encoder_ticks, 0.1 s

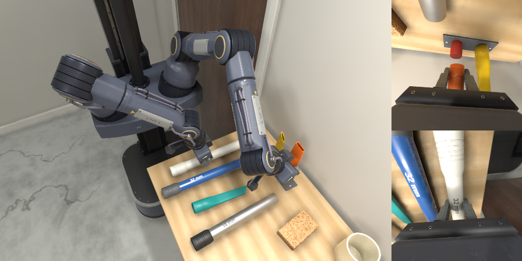R joints -18 57 22 97 -42 40 -24, 419 90 19, 1 21 -98, -100 1 -1, 31. L joints -8 61 -5 62 -62 82 125, 605 306 90, -5 72 -69, -100 -7 0, 35. Torso joints 502. Camera 869 -126 815, -57 24 -78, 43 90 -4
1849,2698,2295,3152,1569,2501,1780,31,1954,2743,1995,2759,1341,2983,3468,35,502

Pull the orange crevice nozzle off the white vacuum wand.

1850,2697,2295,3153,1569,2499,1779,0,1954,2760,1994,2746,1342,2981,3472,0,502
